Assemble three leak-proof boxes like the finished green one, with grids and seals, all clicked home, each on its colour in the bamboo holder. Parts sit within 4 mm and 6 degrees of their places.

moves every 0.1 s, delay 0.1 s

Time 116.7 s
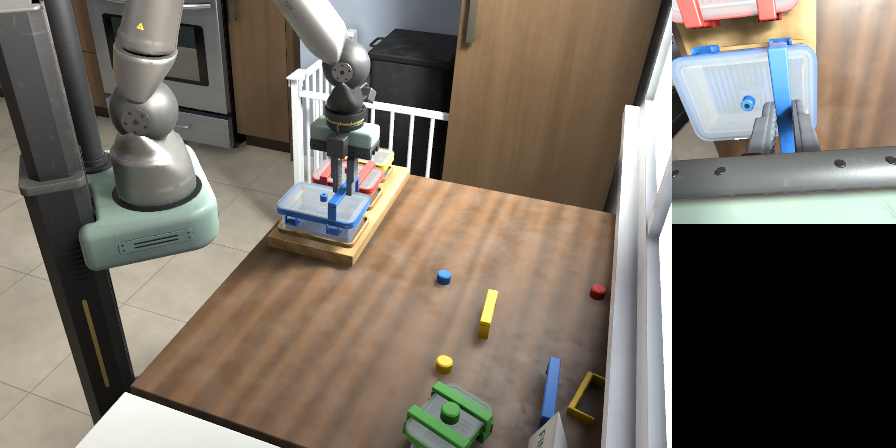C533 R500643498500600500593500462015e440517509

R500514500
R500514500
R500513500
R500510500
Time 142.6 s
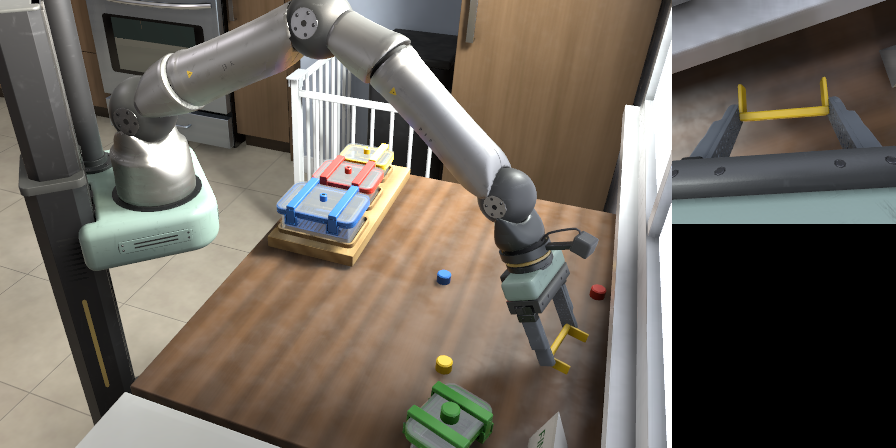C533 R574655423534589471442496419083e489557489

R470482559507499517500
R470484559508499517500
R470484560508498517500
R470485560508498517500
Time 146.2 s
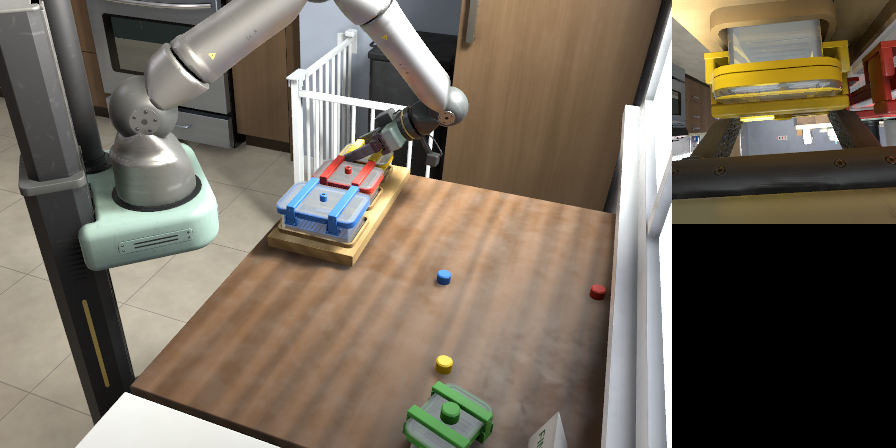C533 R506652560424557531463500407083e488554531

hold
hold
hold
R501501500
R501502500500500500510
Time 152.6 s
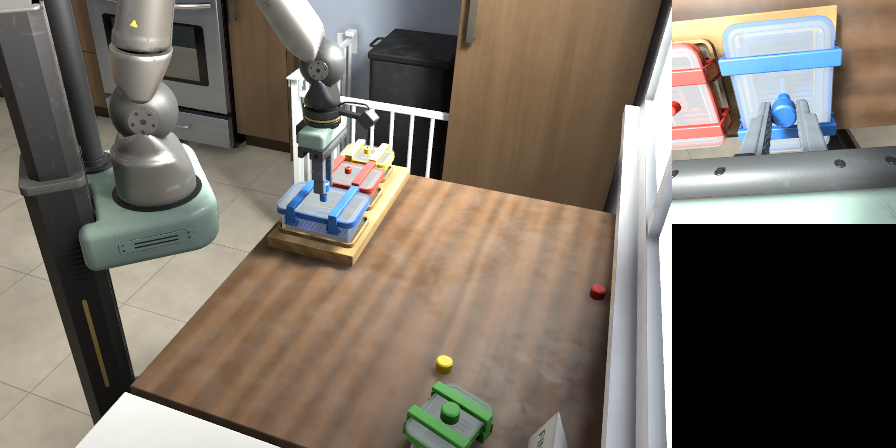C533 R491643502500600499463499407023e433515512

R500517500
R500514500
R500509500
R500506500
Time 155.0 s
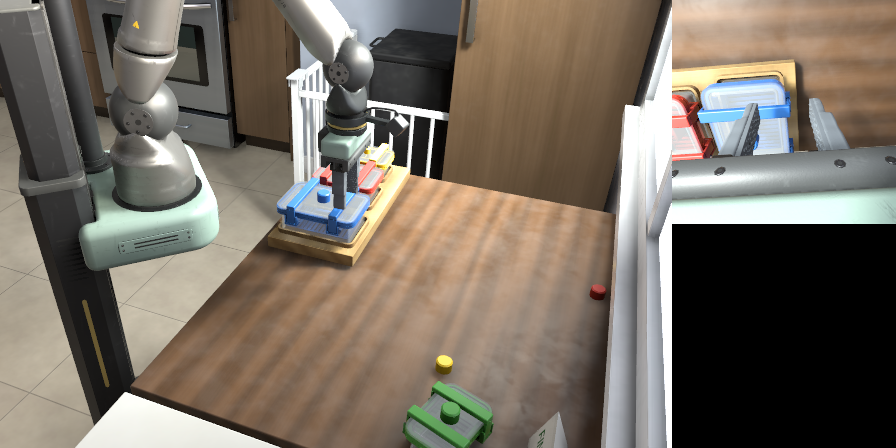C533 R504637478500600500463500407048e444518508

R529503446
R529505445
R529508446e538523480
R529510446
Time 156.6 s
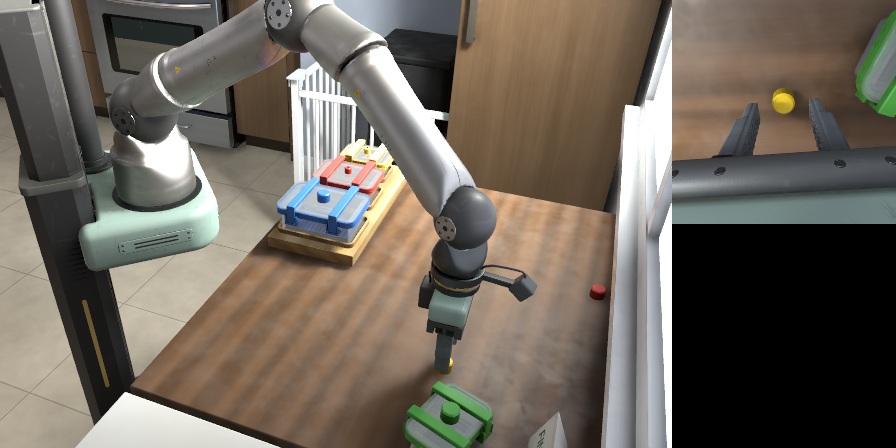C533 R537663418500600500466500406048e484557474

R500507501
R500514501
R500516500
R499512500
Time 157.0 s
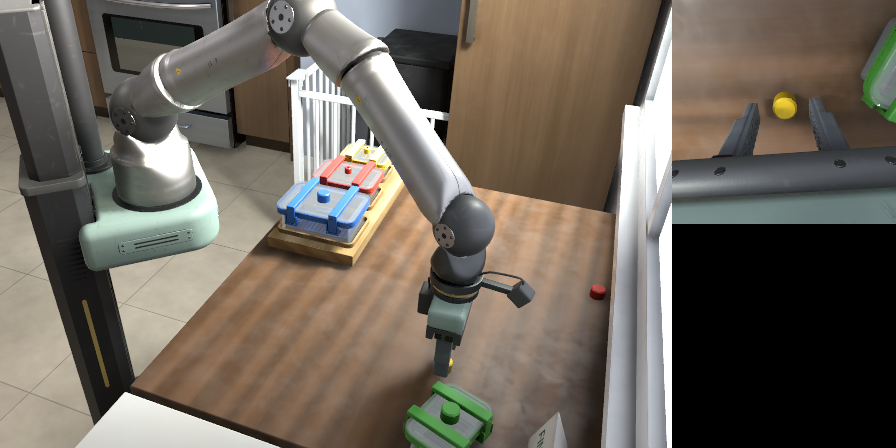C533 R537667418500600500466500406048e485559474

R500506500
R500502500
hold
R500500500500500500460
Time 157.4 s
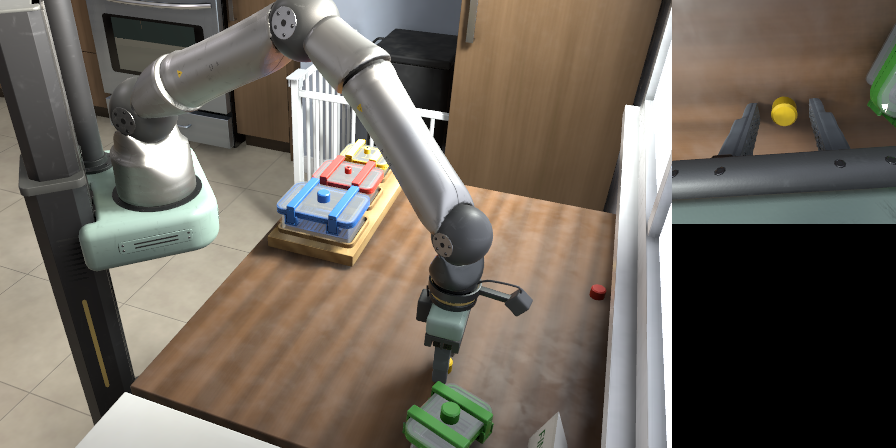C533 R537669418500600500466500406048e485560473

R501500500500500500460
R500500500500500500467
hold
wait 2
R500489501
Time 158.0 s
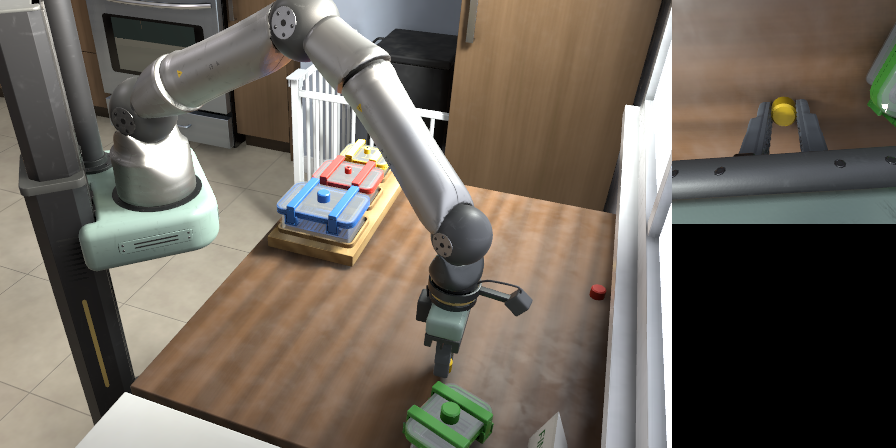C533 R537669418500600500466500406023e485560473

R500478504
R497469518
R494465534
R492467548
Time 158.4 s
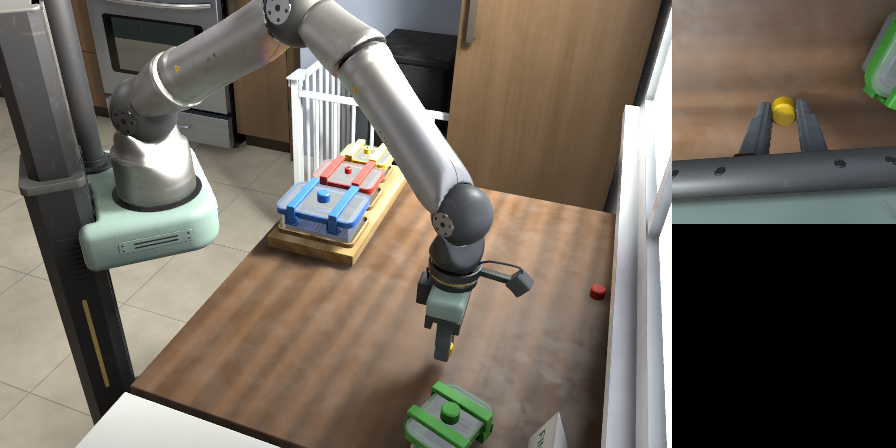C533 R536661421500600500466500406023e483554477

R490475558
R489481563500501501500
R489484564
R489488564
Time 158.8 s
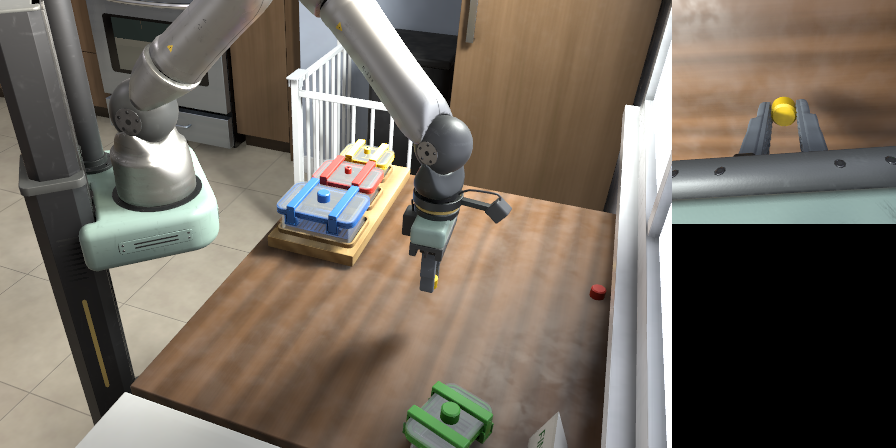C533 R531648449501600499465500406023e472535497

R489490565
R489492565
R489493565
R489494565
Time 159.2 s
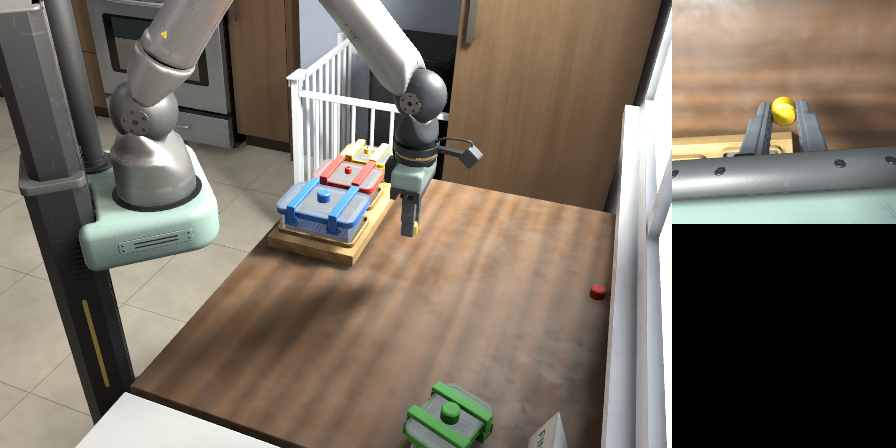C533 R526643478500600499465500406023e462527511

R489495565
R490497565500501500500
R490498565e484494525
R489499565
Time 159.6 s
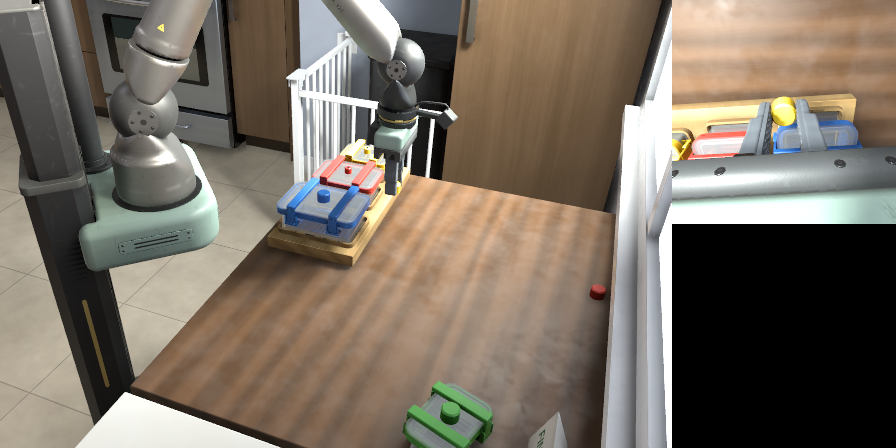C533 R522642504500600499464499407023e455524519

R489500565
R489502565
R489503564501501500500
R490505559
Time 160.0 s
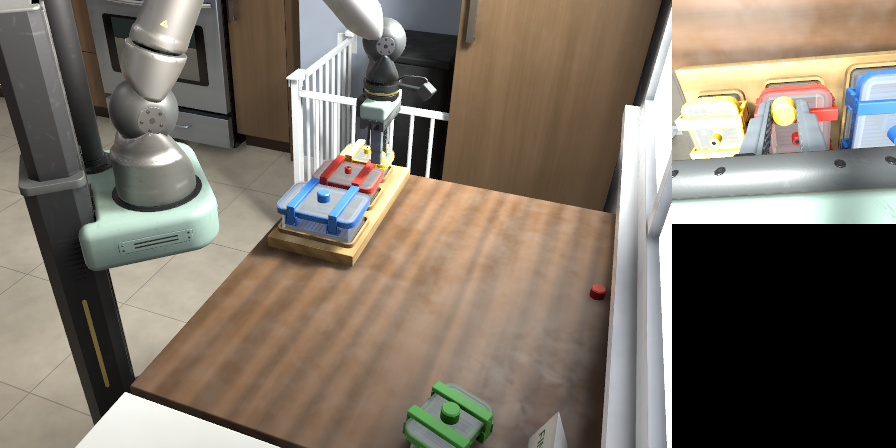C533 R516642537500600499464499407023e449523532

R492507550
R495507535
R497507520
R498505509
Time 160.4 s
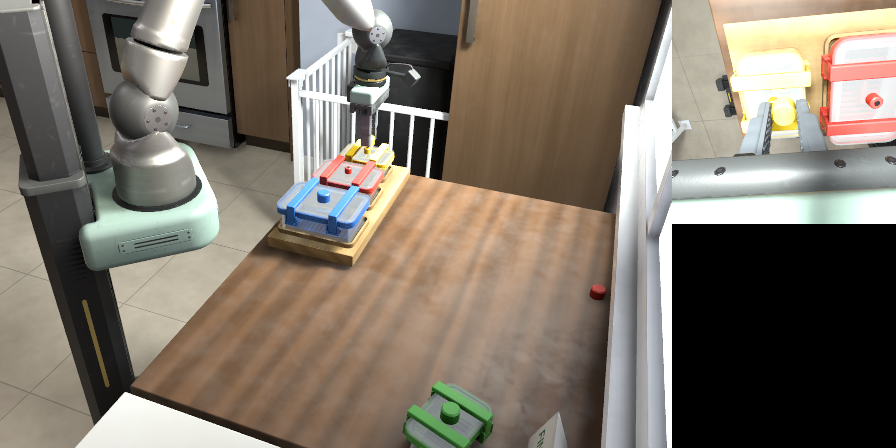C533 R513645556500600500463500407023e449525538

hold
hold
hold
R501507499
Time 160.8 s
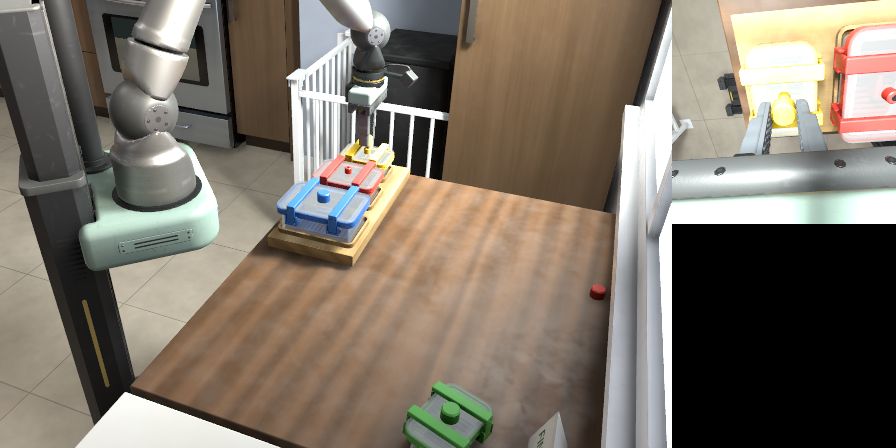C533 R513646557500600500463500407023e449525539

R501514499
R501517499
R500515500
R500508500
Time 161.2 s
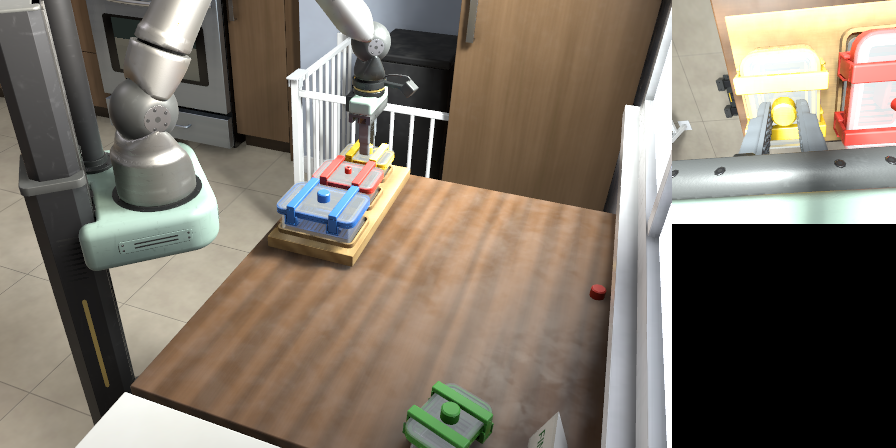C533 R513651557500600500463500407023e453527540

hold
R500501500
R500496500
R500495500
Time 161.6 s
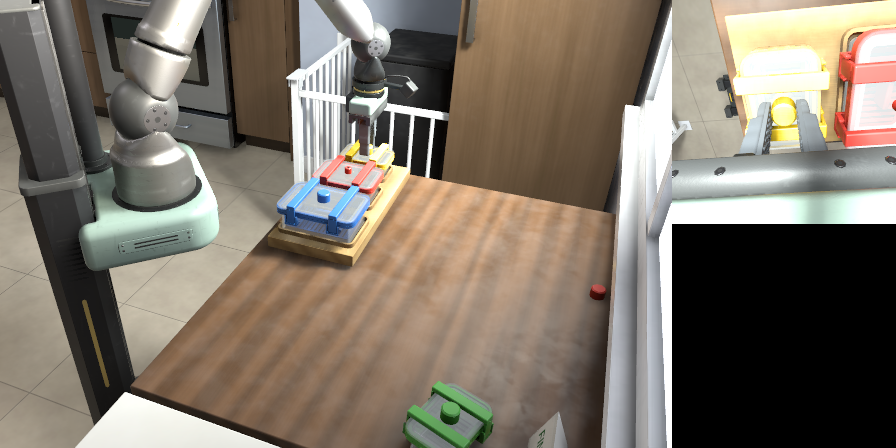C533 R513651557500600500463500407023e452527540

hold
R500499500
hold
hold
R500502500
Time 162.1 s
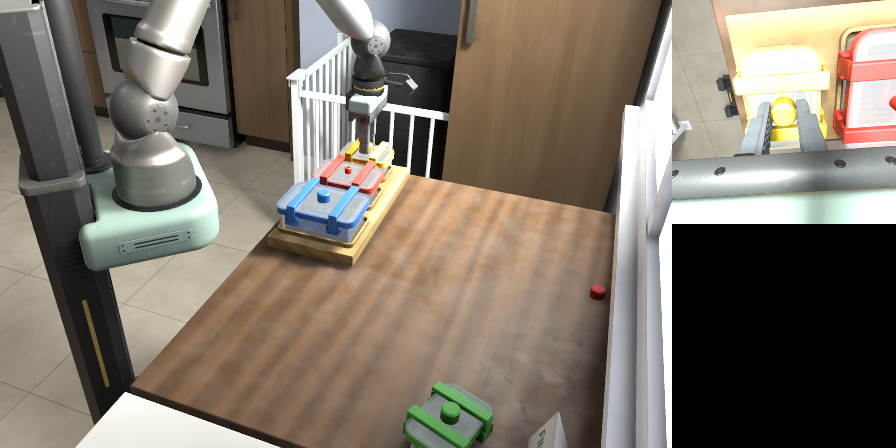C533 R513650557500600500463500407023e452527540

R500504499500500500515
R500503499
hold
hold
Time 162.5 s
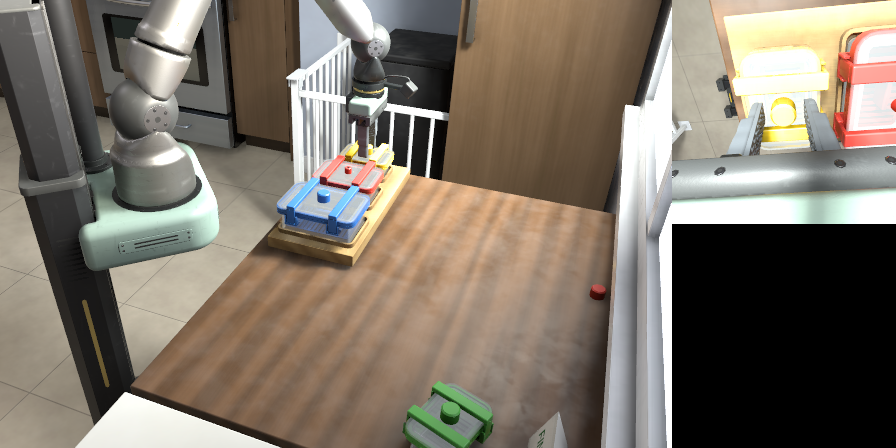C533 R513651557500600500463500407038e452527540

R500499500
R499490500
R501481499500499500500
R509479490499491499500
R519482480498482498510
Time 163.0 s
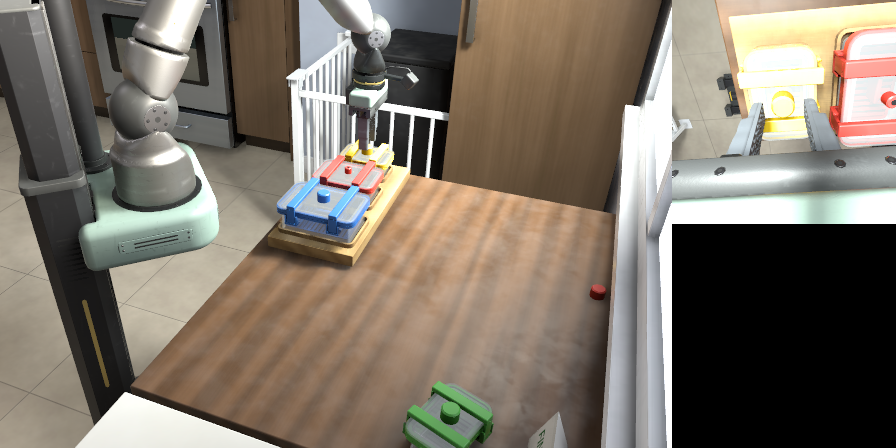C533 R515644555501600499469500405038e450525537

R526488472497475497500
R529494468496471496500
R531499466495470497500
R532500466494470497500
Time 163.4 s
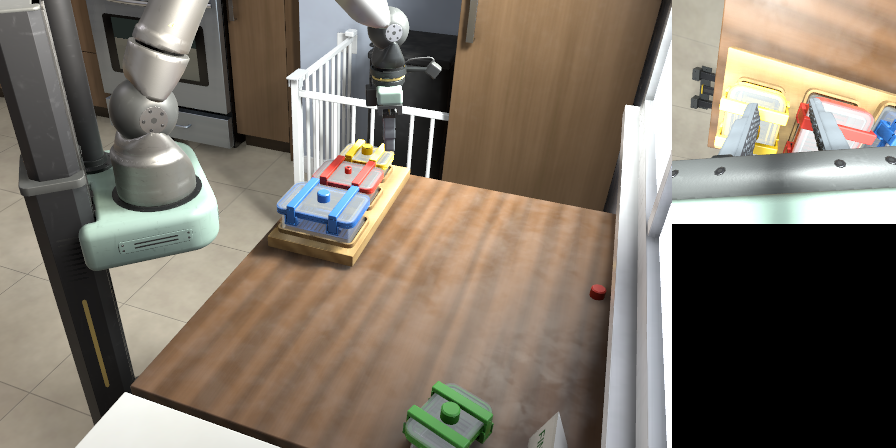C533 R527641541507600495511494401048e454525532

R532501467494470497500
R531502466494470498500
R531503466493470498500
R532504466492470498500
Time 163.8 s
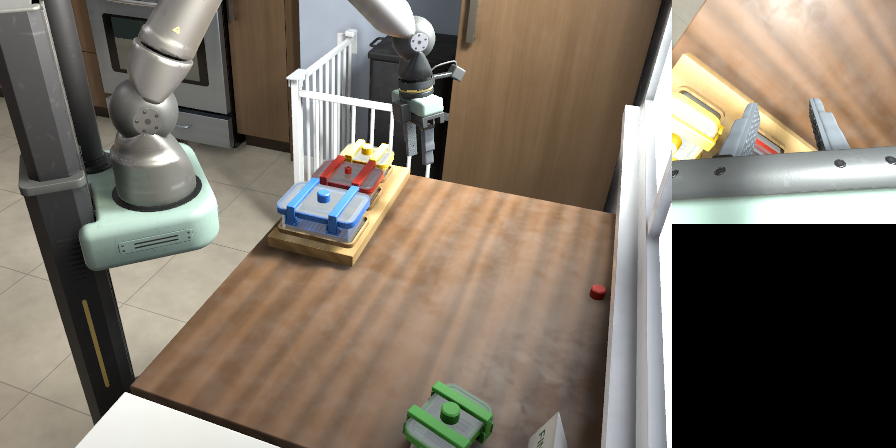C533 R541642526514599490554485417048e462528526

R532504466492470498500
R532504466492470499500
R531504466491471499500
R532505466490471499500
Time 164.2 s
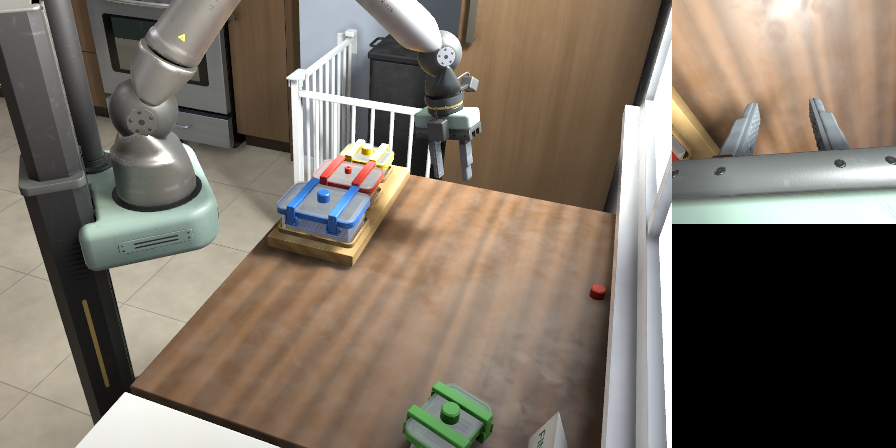C533 R554643513520597486582476447048e469532520

R533506466490471500500
R532506466490472501500
R532506466489472501500
R532507466489472500500
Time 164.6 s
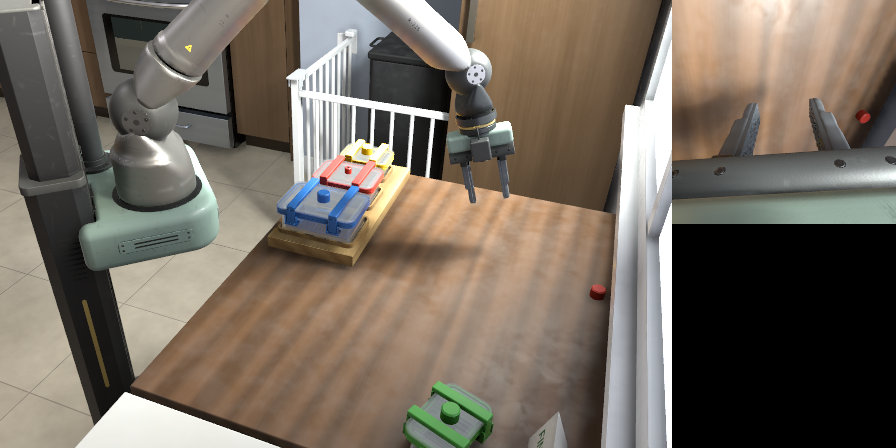C533 R570646496527594481596472498048e479541509

R533508466489472501500
R534508466488472501500
R534509466487473501500
R534510466487473502500
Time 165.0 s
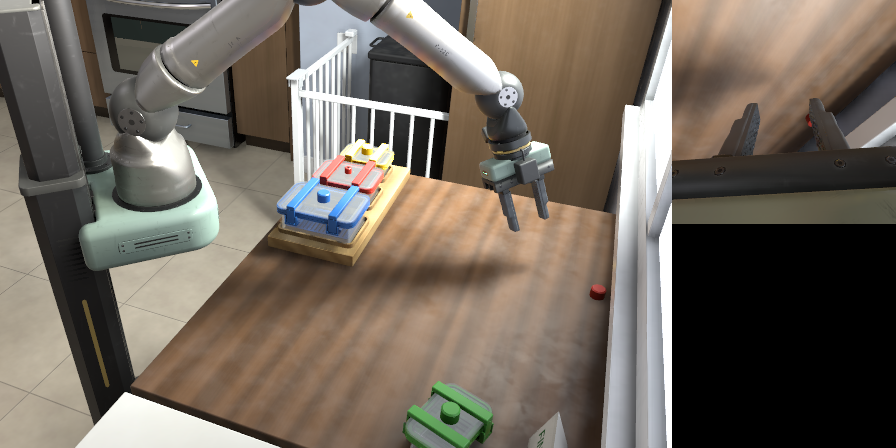C533 R585650480534591477588479543048e487551499

R535512466487473503500
R535514467487475502500
R533516470488478502500
R529517475490482502500
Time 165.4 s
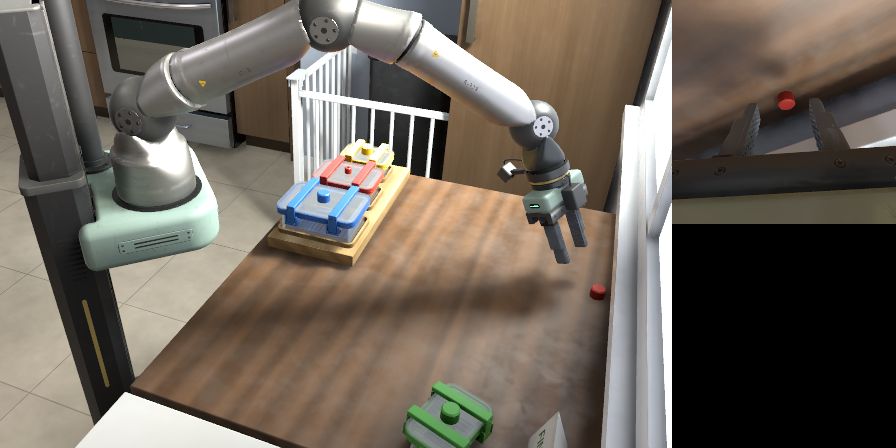C533 R601656466539588473565494575048e496567490

R521515483493489501500
R513511492496495500500
R507506498499498499500
R502502500500499499500
